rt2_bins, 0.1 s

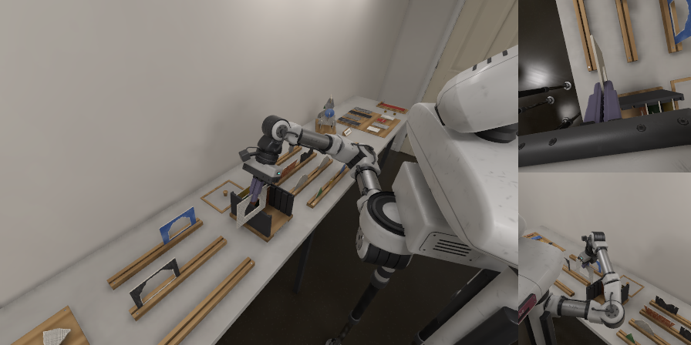R 596 -107 234, 18 39 -91, 91 -42 0, 2. Base. Camera 444 440 753, 19 -78 -60, -96 -26 3

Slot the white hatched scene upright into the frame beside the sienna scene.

0 126 109 129 128 128 128 255 128 128 128
